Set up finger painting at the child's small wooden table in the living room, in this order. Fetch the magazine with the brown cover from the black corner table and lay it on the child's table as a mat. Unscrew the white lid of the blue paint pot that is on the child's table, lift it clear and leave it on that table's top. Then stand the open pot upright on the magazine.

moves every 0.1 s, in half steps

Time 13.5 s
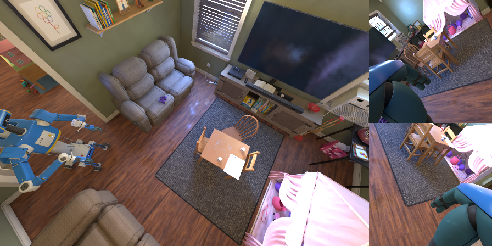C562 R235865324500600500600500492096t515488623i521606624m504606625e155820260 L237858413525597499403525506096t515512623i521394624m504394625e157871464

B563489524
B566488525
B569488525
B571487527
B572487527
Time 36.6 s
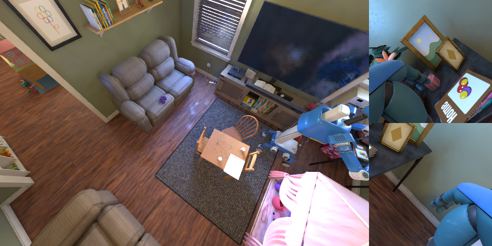C562 R999864300500600500584500446096t515488623i521606624m504606625e942819279 L999858379522597488417525551096t515512623i521394624m504394625e999871461

B539501534
B530500525
B519500516
hold
hold
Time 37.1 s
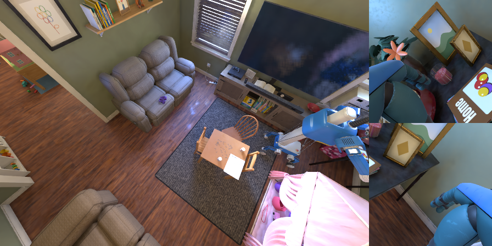C562 R999865302500600500588500453096t515488623i521606624m504606625e965819273 L999858384522597490414525544096t515512623i521394624m504394625e999871462

hold
hold
hold
hold
hold
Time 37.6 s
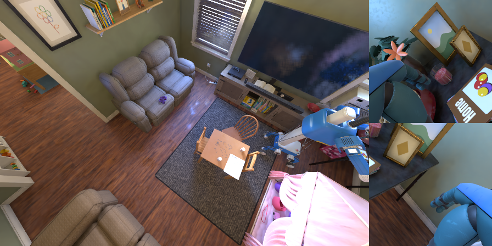C562 R999864302500600500588500453096t515488623i521606624m504606625e964819273 L999858384523597490414525544096t515512623i521394624m504394625e999871462

hold
hold
hold
L523518473502498504500
L548534448504496509500
L561546433505496511500
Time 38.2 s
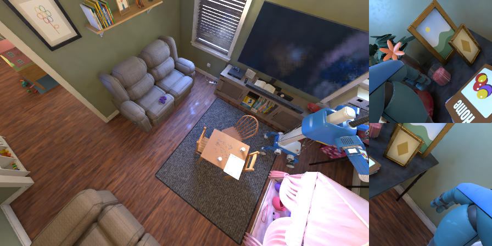C562 R999864302500600500588500453096t515488623i521606624m504606625e964819273 L999861379520598491412522543096t515512623i521394624m504394625e999870457

L562550432503496512500
L558552436503496512500
L556554437503496512500
L553560441504496509500
L551566444504496509500
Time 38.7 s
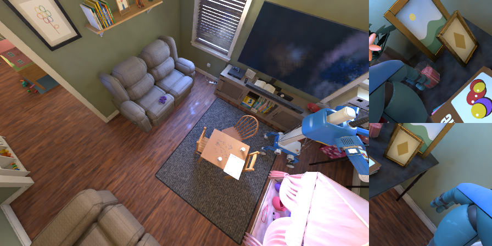C562 R999864302500600500588500453096t515488623i521606624m504606625e965819273 L999875362509599496409510541096t515512623i521394624m504394625e999865441

L544574449503496512500
L539580457503496512500
L529590468503494510500
L519590480504496509500
L509568491503498505500
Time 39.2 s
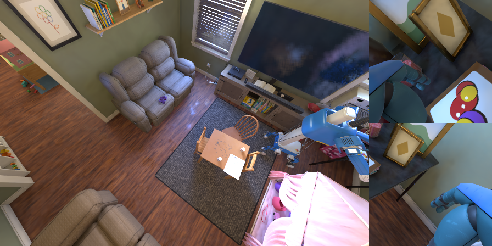C562 R999864302500600500588500453096t515488623i521606624m504606625e964819273 L999896352499600501407499537096t515512623i521394624m504394625e999861429

L502534499
L497518504
L497516504
L497516504
L497516504
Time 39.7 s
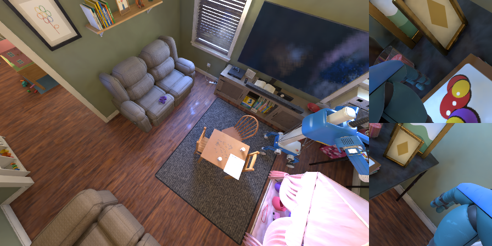C562 R999864302500600500588500453096t515488623i521606624m504606625e964819273 L999902351499600501407498537096t515512623i521394624m504394625e999862428

hold
hold
hold
L497498504503500510500
L494490505506500517500
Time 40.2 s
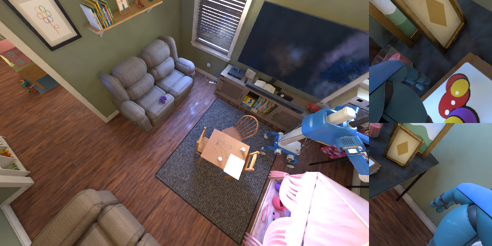C562 R999864302500600500588500453096t515488623i521606624m504606625e964819273 L999903351496600502407495537096t515512623i521394624m504394625e999861427

L486490507
L474494510
L464500518
L458498518
L454500520
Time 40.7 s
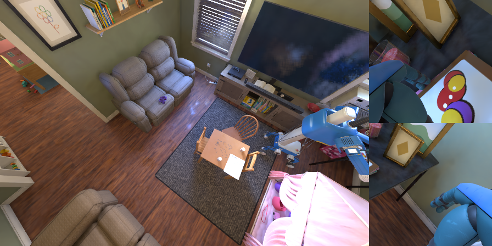C562 R999864302500600500588500453096t515488623i521606624m504606625e964819273 L999901354491600504407490537096t515512623i521394624m504393625e999864430

L454500520501500502500
L454502520
L458498518e492512515
L473482513e503498505
L492468506e514486491
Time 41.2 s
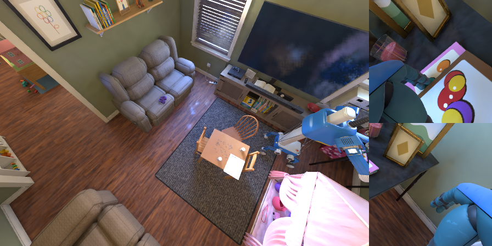C562 R999864302500600500588500453096t515488623i521606624m504606625e964819273 L999900358491599504408490537096t515512623i521394624m504393625e999869436

L500472500e514482484
hold
hold
hold
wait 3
L499504503
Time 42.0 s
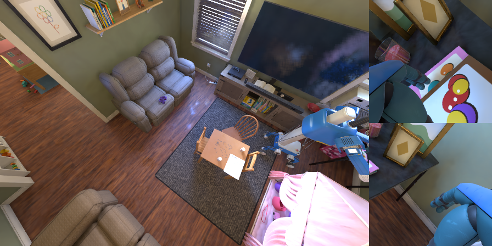C562 R999864302500600500588500453096t515488623i521606624m504606625e964819273 L999896358490599504408489537096t515512623i521394624m504393625e999868435

hold
hold
hold
L482496509493500486500t500495501i500505501m500506500
L468490516489500472500t500488501i500512501m500512500
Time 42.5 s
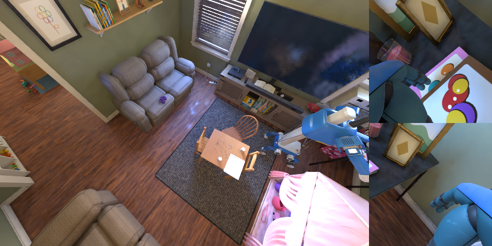C562 R999864302500600500588500453096t515488623i521606624m504606625e964819273 L999896359496600501407496537096t515510624i521397625m504397625e999869437

L457490521487500464500t500488501i500514501m500512500
L459492520485498465500t500487500i500512500m500512500
L456498519486500467500t500488500i500512500m500512500
L458500518486500467500t500487500i500512500m500512500
L456504519487500464500t500487500i500512500m500512500
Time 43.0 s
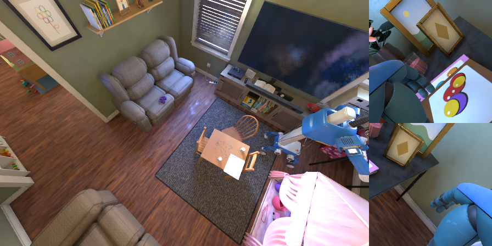C562 R999864302500600500588500453096t515488623i521606624m504606625e964819273 L999894363527596489411529535058t515490624i521418626m504416625e999879451

L456506519487500464500t500488500i500512500m500512500
L458510518486500467500t500490500i500512500m500512500
L460514519486500467500t500491500i500511500m500512500e450516538
L462520518488500466500t500491500i500506500m500505500e450514533
L463524516487500464500t500497500i500504500m500505500e447514528
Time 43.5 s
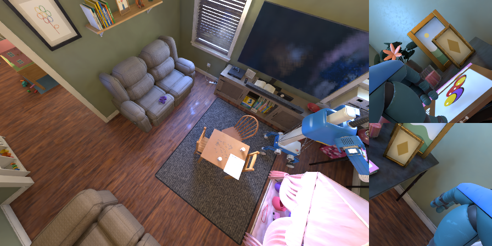C562 R999864302500600500588500453096t515488623i521606624m504606625e964819273 L999897367554581479424558530028t515475624i521433626m504431625e999885463

L472532511485500465500t500497500m500503500
L482536509485500465500i500503499m500502499
L499538503487500464500t501490498i500507498m500503499
L516532497487500464500t500497500i500502500m500501500
L527524491485500465500t500493498i500504499m500503500
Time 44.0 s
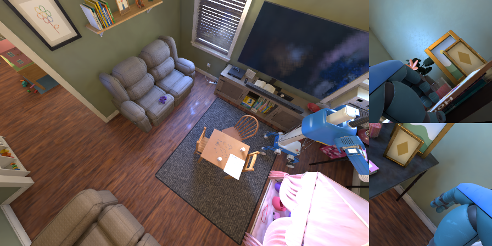C562 R999864302500600500588500453096t515488623i521606624m504606625e965819273 L999904367576558470446581521018t516469624i521438625m504435625e999887466

L528514489487500469500t499503501i500496501m500499501
L519506493492500479500
hold
hold
Li500499500
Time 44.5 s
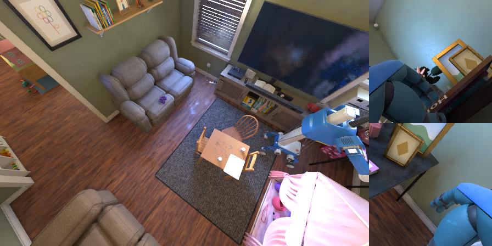C562 R999864302500600500588500453096t515488623i521606624m504606625e965819273 L999905365582547467456588517022t515472625i521435625m504434626e999887463

hold
Lt500494500i500505500m500506500
Li500505500
Li500505500m500506500
Lt500495500i500505500m500506500
Lt500495500i500505500m500506500
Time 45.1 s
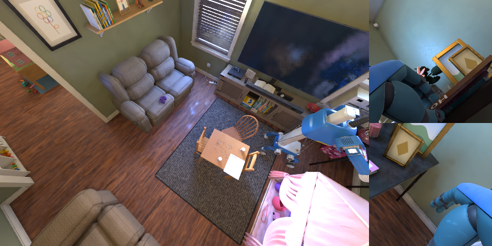C562 R999864302500600500588500453096t515488623i521606624m504606625e965819273 L999905365582547468456588517010t515466625i521440625m504441626e999887463

Lt500500499i500505500m500501500
Lt501496498i500502499m500503498
Lt501489497i500505498m500504498
Lt502484495i499508496m500506497
Lt502483495i499509496m500507497
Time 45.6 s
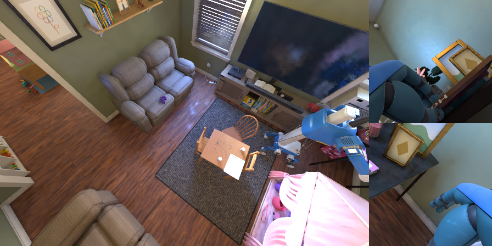C562 R999864302500600500588500453096t515488623i521606624m504606625e965819273 L999905365582547468456588517006t515464624i521443625m504442626e999887463

hold
Lt501486495
Li500509497
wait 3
L501492502
L502484499501500506500
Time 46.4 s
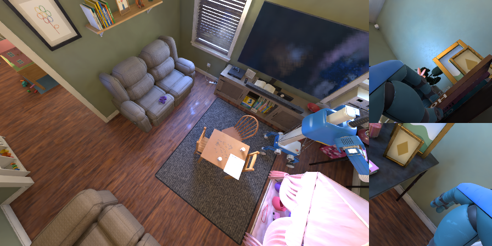C562 R999864302500600500588500453096t515488623i521606624m504606625e965819273 L999904365582546467457589517006t515463624i521443625m504442626e999887463

L504478500502500508500
L505472497504500509500
L518450496507500514500
L531426491510502524500e524496481
L536408491511504528500e550488484
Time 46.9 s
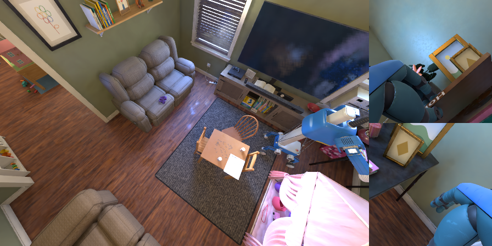C562 R999864302500600500588500453096t515488623i521606624m504606625e965819273 L999892364574560470445580522003t515462623i521444625m504443625e999887462

L531402496511506528500e573478486
L525404506513506527500e587470491
L520404513514506529500e594464492
L512408525514506529500e591458496
L505412538512506530500e581456498
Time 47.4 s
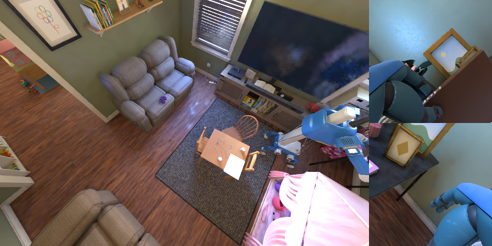C562 R999864302500600500588500453096t515488623i521606624m504606625e965819273 L999870366558577474430563532002t515461623i521443625m504443625e999880462

L495420554512506530500e571456508
L487430564512506530500e560458513
L480446574514504529500t501490497i499509496m501506497e546462522
L479458575513504527500e536468523
L482476551
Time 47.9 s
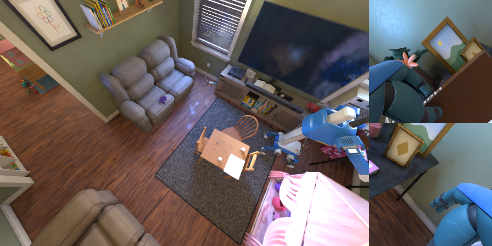C562 R999864302500600500588500453096t515488623i521606624m504606625e964819273 L999854384534592482418538543002t515461623i521444625m505444625e999870467

L492492520504502507500
L497502504501500502500
L500502500
hold
B498500498
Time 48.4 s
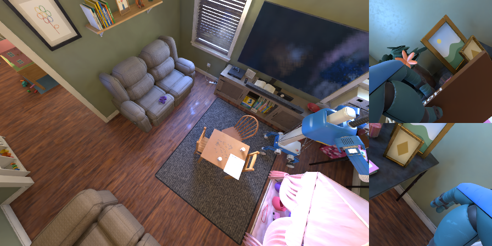C562 R999864302500600500588500453096t515488623i521606624m504606625e964819273 L999854385533593483418537543002t515461623i521444624m505444625e999869468

B491500493
B480500485
B469501477
B459502469
B451502463
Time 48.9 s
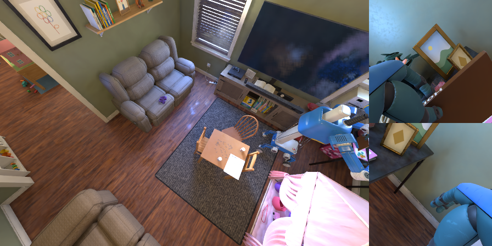C562 R999864301500600500585500447096t515488623i521606624m504606625e946819278 L999854381531593481421537549002t515461623i521444624m505444625e999869468

B443503457
B437503452
B433504449
B431504447
B429505445
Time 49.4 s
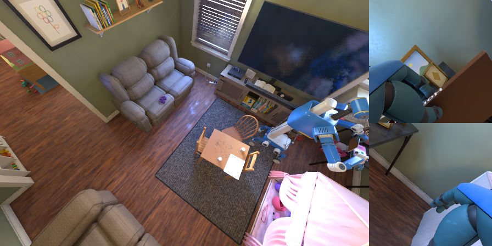C562 R992864306500600500574500432096t515488623i521606624m504606625e896819299 L999853376528593475431537562002t515461623i521444624m505444625e999869470

B428505445
B430504448
B434502451
B441502455
B450503461
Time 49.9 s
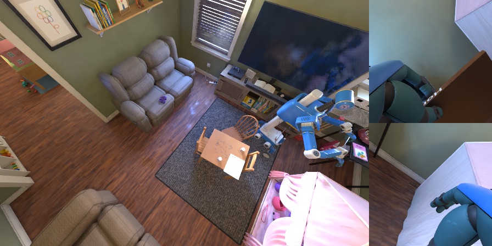C562 R945864319500600500561500421096t515488623i521606624m504606625e849820330 L999853378523593471443537574002t515461623i521444624m505444625e999869475

B457503466
B467502474
B477501482
B488500490
B497499493
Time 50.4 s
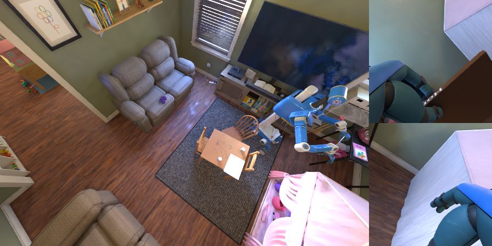C562 R927864327500600500555500416096t515488623i521606624m504606625e830820348 L999853381521593469449537577002t515461623i521444624m505444625e994869479

B500496487
B500491474
B499486460
B499482448
B498479437
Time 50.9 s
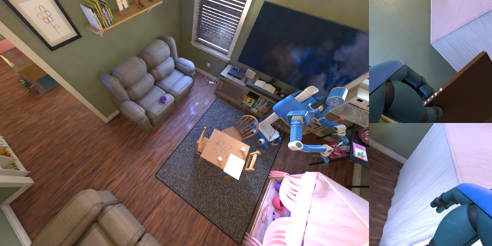C562 R903864319500600500543500410096t515488623i521606624m504606625e812820352 L983854363516593467459537583002t515461623i521444624m505444625e990869464

B497477429
B497475423
B497475421
L497498504 B497475423
B497476425
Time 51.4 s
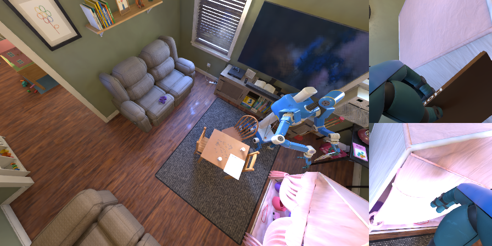C562 R848864315500600500517500402096t515488623i521606624m504606625e770820371 L937854335507593464483537591002t515461623i521444624m505444625e972869432

B498478433
B498481441
B499485453
B499489465
B499494481
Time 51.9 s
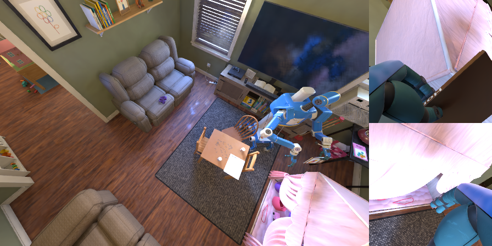C562 R815864320501600500501500400096t515488623i521606624m504606625e744820391 L906853325501593463499537593002t515461623i521444624m505444625e954869412

B498498495
B495500509
B490499520
B483497531
B477495542
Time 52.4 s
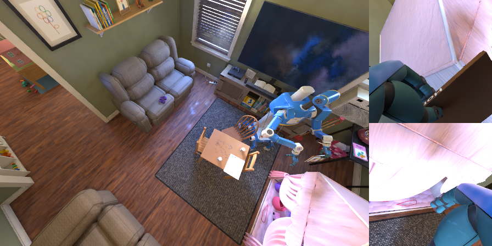C562 R822864323500600500506500400096t515488623i521606624m504606625e747820390 L913854333502593463494537593002t515461623i521444624m505444625e955869419

B471494552
B467493561
B463492568
B459491574
B457490578
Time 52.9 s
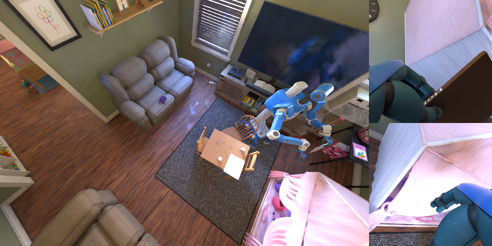C562 R852864337500600500529500404096t515488623i521606624m504606625e761820385 L938854368511593465473537589002t515461623i521444624m505444625e958869459

B455490581
B454489584
B454489583
B456489581
B458491577
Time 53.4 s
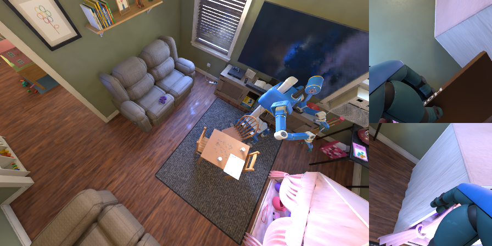C562 R880864361500600500554500416096t515488623i521606624m504606625e782820383 L955853414520593469450537578002t515461623i521444624m505444625e949869512

B461491572
Lt502489496i499508497m500507496 B464492567
B468493559
B473495550
B478496540
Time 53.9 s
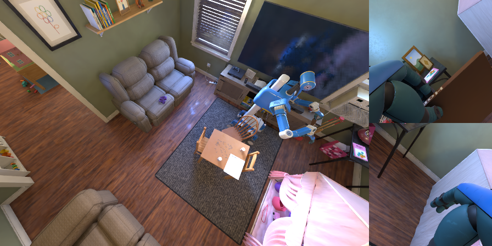C562 R900864388500600500572500431096t515488623i521606624m504606625e799820386 L959853458527593474433537564002t515461623i520444625m504445624e931869550

Lm500505498 B484497529
B490498518
B495499509
B493501509
B483502519
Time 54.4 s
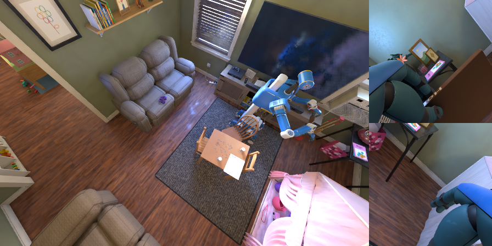C562 R904865395500600501576501435096t515488623i521606624m504606625e803820388 L959854468528593477429537560002t515461623i520444625m504445625e925869560

B471503533
B459503546
B449504558
B442504567
B437504574
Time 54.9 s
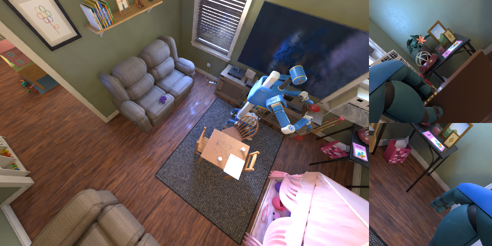C562 R909864426500600500586500449096t515488623i521606624m504606625e811820402 L951854507532593481420537547002t515461623i520444625m504445625e901869592

Lt500489496 B433503578
B432503579
B433503578
B437503574
B443503567
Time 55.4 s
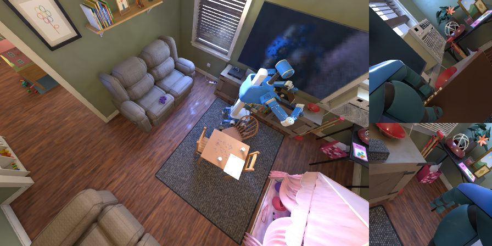C562 R904864481500600500597500477096t515488623i521606624m504606625e819820426 L921853571536593491409537521002t515461623i520444625m504445625e852869634

B451504558
B460504547
B471503534
B483501520
B492501509
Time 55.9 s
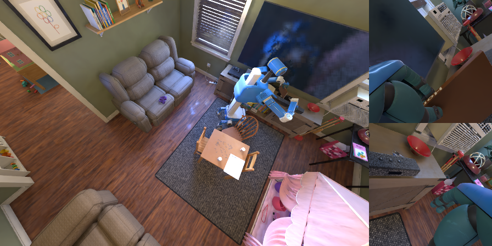C562 R897864503500600500600500490096t515488623i521606624m504606625e820820439 L902853594537593496408537509002t515461623i520444625m504445625e821869650

B492503508
B484507516
B472511528
B461515539
B452517548
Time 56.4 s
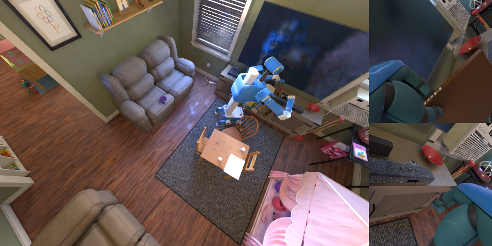C562 R890864522500600500600500499096t515488623i521606624m504606625e819820450 L886853613537593500407537500002t515461623i520444625m504445625e804869660

B446519555
B440520561
B436521564
B434522567
B433523568
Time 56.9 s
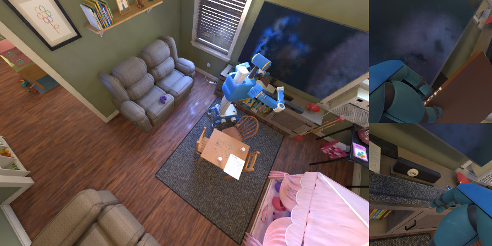C562 R867864561500600500598500520096t515488623i521606624m504606625e811820478 L845854649536593507409537481002t515461623i520444625m504445625e751869680

B436522565
B439521562
Lt500490497 B445519556
B452517548
B460514541
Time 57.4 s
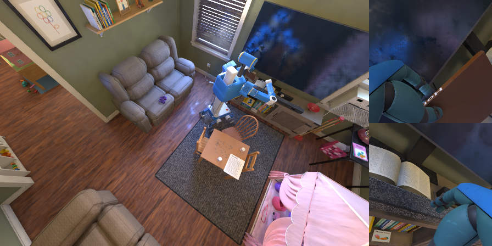C562 R831863599501600500591500541096t515488623i521606624m504606625e797820503 L789853680534593515416537461002t515462624i520444624m504445625e697869688

B471510530
B481507520
B490504510
B495503504
B493505504
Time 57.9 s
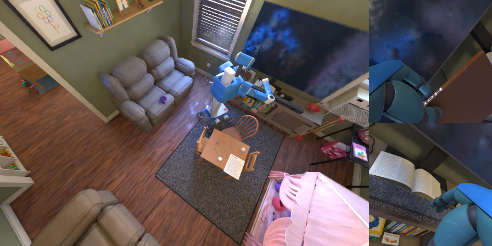C562 R823864605500600500589500546096t515488623i521606624m504606625e792820509 L777853684533593517418537457002t515462624i520444624m504445625e681869687

B486509506
B479513509
B473516513
B467520516
B461523519
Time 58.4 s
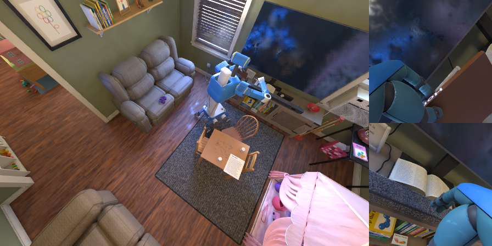C562 R809864612500600500587500549096t515488623i521606624m504606625e781820515 L760853689532593518419537454002t515462624i520444624m504445625e662869689

B455526521
B451527523
B447530525
B443532528
B441534529
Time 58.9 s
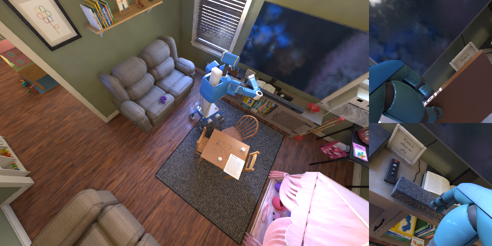C562 R775865625500600500582500557096t515488623i521606624m504606625e756820525 L720854698530593521424537447002t515462624i520444624m504445625e623869688

B438535530
B436537531
B435537531
B434537532
B433537532
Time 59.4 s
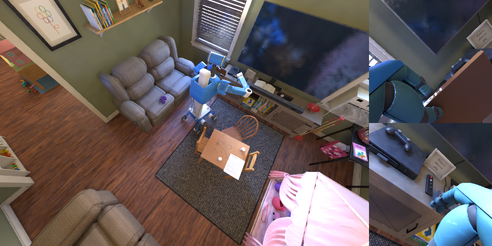C562 R731864636500600500576500565096t515488623i521606624m504606625e723820534 L668854702528593524430537439002t515462624i520444624m504445625e574869682

B435537531
B437536530
B440535529
B442533528
B446531526
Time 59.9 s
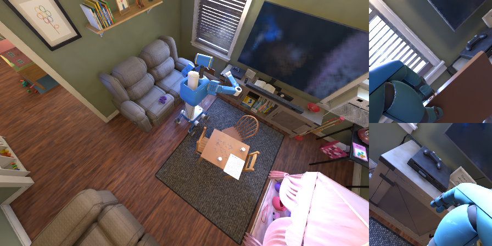C562 R683864643500600500567500574096t515488623i521606624m504606625e691820540 L613854701525593527438537431002t515462624i520444624m504445625e527869672

B449529525
B454527523
B459524520
B464521517
B470517514
